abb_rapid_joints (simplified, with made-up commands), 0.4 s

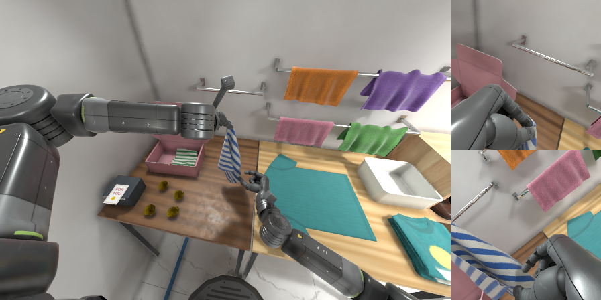R joints 22 30 -61 116 -37 -53 153, 464 -7 944, 58 78 -23, 80 -59 0, 11, tips 15 28 125, 15 65 125, 6 43 74, -10 40 66, -21 39 60. L joints 104 37 -98 119 42 -78 148, 528 63 1133, 48 -55 -68, -75 -66 0, 0, tips 13 -41 125, 17 -51 126, 6 -45 63, -10 -43 56, -22 -41 51. Torso joints 337. Base. Head 8 42. Camera 81 12 1435, 72 10 -68, 14 -99 0
T_ROB_R: MoveAbsJ [22.3,29.8,-61.3,115.6,-36.9,-52.9,153.2], v10, fine, tool0;
T_ROB_R: g_MoveTo 11.2;
T_ROB_R: Set_thumb [14.7,28.2,124.6];
T_ROB_R: Set_index [15.3,65.5,125.3];
T_ROB_R: Set_middle [6.5,43.3,74.2];
T_ROB_R: Set_ring [-9.9,40.1,66.0];
T_ROB_R: Set_little [-21.5,39.1,59.5];
T_ROB_L: MoveAbsJ [104.1,36.7,-97.7,118.9,42.4,-77.6,148.3], v10, fine, tool0;
T_ROB_L: g_MoveTo 0.0;
T_ROB_L: Set_thumb [13.4,-40.8,125.1];
T_ROB_L: Set_index [16.6,-51.5,125.6];
T_ROB_L: Set_middle [6.4,-44.9,63.0];
T_ROB_L: Set_ring [-10.4,-43.2,55.7];
T_ROB_L: Set_little [-21.8,-41.4,51.1];
Set_torso [337.2];
Set_base [0.0,0.0,0.0];
Set_head [8.0,42.1];

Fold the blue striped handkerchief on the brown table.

T_ROB_R: MoveAbsJ [21.2,24.0,-58.4,111.1,-37.5,-49.8,150.3], v80, fine, tool0;
T_ROB_R: g_MoveTo 10.7;
T_ROB_R: Set_thumb [14.6,28.8,123.8];
T_ROB_R: Set_index [15.2,65.3,125.3];
T_ROB_R: Set_middle [6.4,43.5,74.1];
T_ROB_R: Set_ring [-10.0,40.5,65.7];
T_ROB_R: Set_little [-21.2,39.3,59.3];
T_ROB_L: Set_thumb [16.1,-54.2,120.7];
T_ROB_L: Set_index [18.3,-40.2,122.0];
T_ROB_L: Set_middle [6.4,-44.9,62.9];
T_ROB_L: Set_ring [-10.6,-43.5,55.3];
T_ROB_L: Set_little [-21.3,-41.4,51.2];
Set_base [0.1,0.0,0.0];
